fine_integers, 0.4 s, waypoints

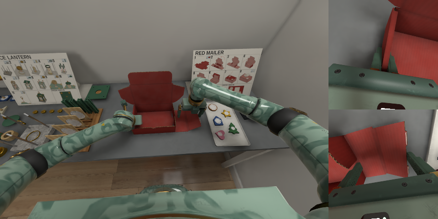R 495 -164 54, 1 4 -100, -1 -100 -4, 110. L 497 149 26, 55 1 -84, 1 -100 -1, 9. Base. Head -3 53. Camera 156 -5 571, 60 -3 -80, -5 -100 0
49505,-16425,5393,-31053,90,-120,11000,49712,14859,2614,-30003,-89,-8913,895,0,0,0,-518,9301

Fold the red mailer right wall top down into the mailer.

49412,-13649,7956,-30869,70,-94,8700,49889,14705,2225,-29897,-51,-9455,0,6,8,7,-517,9305
